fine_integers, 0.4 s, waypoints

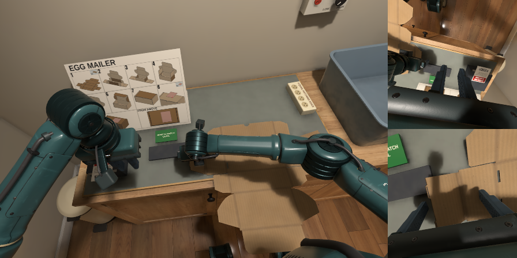R 462 184 47, 24 1 -97, 1 -100 -1, 106. L 360 351 283, 0 -1 -100, -2 100 -1, 24. Base. Camera 163 174 718, 53 2 -85, -10 -99 -8
46234,18435,4714,-31056,-115,-3861,10583,36027,35086,28291,-386,31386,-97,2441,0,0,0

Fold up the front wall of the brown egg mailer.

46214,18449,5992,-31055,-129,-3876,10583,36025,35088,28298,-387,31386,-99,2441,-7,15,0
